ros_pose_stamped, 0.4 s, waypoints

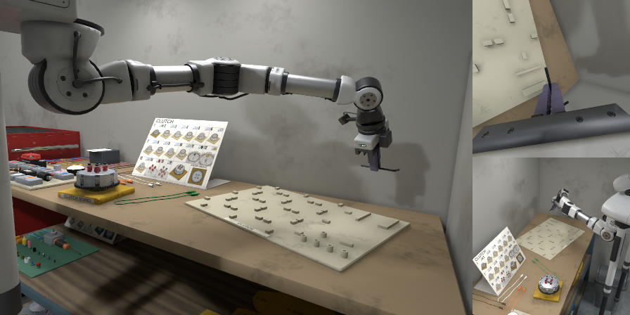R 954 -261 171, 52 6 -85, 85 4 52, 4. Base. Camera 114 -636 299, 64 75 -14, 76 -65 4
pose: {position: {x: 0.9540, y: -0.2611, z: 0.1708}, orientation: {x: 0.662, y: 0.698, z: 0.211, w: 0.174}}
gripper: {position: 0.0041}
base: {forward: 0.0000, left: 0.0000, turn_left: 0.000}

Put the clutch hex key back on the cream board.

pose: {position: {x: 0.9502, y: -0.2669, z: 0.0924}, orientation: {x: 0.662, y: 0.698, z: 0.210, w: 0.174}}
gripper: {position: 0.0002}
base: {forward: 0.0001, left: 0.0000, turn_left: 0.000}
